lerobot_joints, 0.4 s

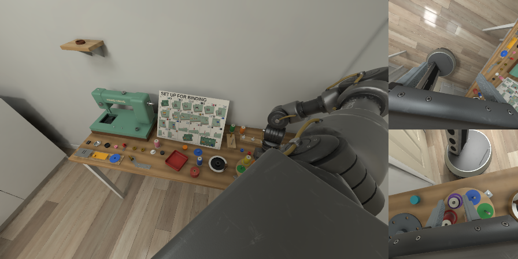R joints 33 93 -81 112 -55 9 154, 156 -506 91, -28 34 -90, 76 65 0, 40. L joints 151 40 -123 131 -69 40 -134, 380 280 481, 0 0 -100, 78 -62 0, 110. Torso joints 806. Base. Camera 112 -50 742, 53 -43 -73, -63 -78 0
{"right_j1.pos": 32.8, "right_j2.pos": 92.6, "right_j3.pos": -81.0, "right_j4.pos": 112.3, "right_j5.pos": -54.8, "right_j6.pos": 9.1, "right_j7.pos": 153.8, "right_grip.pos": 36, "left_j1.pos": 151.4, "left_j2.pos": 40.1, "left_j3.pos": -122.9, "left_j4.pos": 130.6, "left_j5.pos": -68.8, "left_j6.pos": 40.5, "left_j7.pos": -133.7, "left_grip.pos": 100, "t1.pos": 806.0, "forward.pos": 0.0, "left.pos": 0.0, "turn_left.pos": 0.0}

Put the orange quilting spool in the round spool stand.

{"right_j1.pos": 37.7, "right_j2.pos": 98.5, "right_j3.pos": -72.4, "right_j4.pos": 116.7, "right_j5.pos": -65.0, "right_j6.pos": 12.2, "right_j7.pos": 156.1, "right_grip.pos": 44, "left_j1.pos": 151.4, "left_j2.pos": 40.0, "left_j3.pos": -122.9, "left_j4.pos": 130.5, "left_j5.pos": -68.8, "left_j6.pos": 40.5, "left_j7.pos": -133.7, "left_grip.pos": 100, "t1.pos": 805.9, "forward.pos": 0.0, "left.pos": 0.0, "turn_left.pos": 0.0}
